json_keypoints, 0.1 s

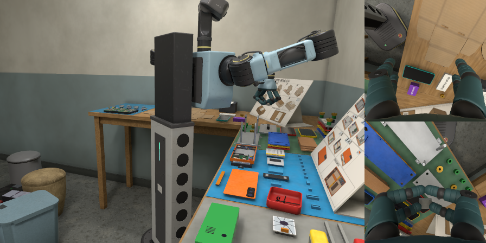R 358 -101 144, 0 -1 -100, 0 100 -1, 0, tips 19 -7 109, 19 7 108, -19 15 109, -19 -15 109. L 332 369 154, 0 0 -100, 50 87 0, 112, tips 19 66 131, 19 -66 131, -19 -66 131, -19 66 131. Base. Camera -592 -930 321, 49 85 -21, 87 -50 1
{"right": {"points": [357.9, -100.0, 264.2, 357.5, -110.6, 144.2, 357.5, -90.6, 144.1], "thumb": [18.6, -6.8, 108.6], "index": [18.6, 6.6, 108.5], "middle": [-18.6, 14.6, 109.3], "ring": [-18.6, -14.7, 109.4]}, "left": {"points": [332.1, 369.6, 273.9, 364.6, 426.3, 153.6, 298.9, 312.2, 154.1], "thumb": [18.6, 66.1, 131.1], "index": [18.6, -66.0, 131.1], "middle": [-18.6, -66.0, 131.1], "ring": [-18.6, 66.1, 131.1]}, "base": [0.0, 0.0, 0.000]}

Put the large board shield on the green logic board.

{"right": {"points": [357.0, -99.7, 264.5, 356.8, -110.7, 144.6, 356.8, -90.1, 144.5], "thumb": [18.6, -5.9, 108.0], "index": [18.6, 4.9, 107.2], "middle": [-18.6, 11.5, 107.7], "ring": [-18.6, -11.5, 107.8]}, "left": {"points": [331.0, 369.5, 274.1, 363.8, 426.5, 154.0, 298.1, 312.3, 154.2], "index": [18.6, -66.1, 131.1], "middle": [-18.6, -66.1, 131.0], "ring": [-18.6, 66.1, 131.0]}, "base": [-27.3, -5.6, -0.123]}
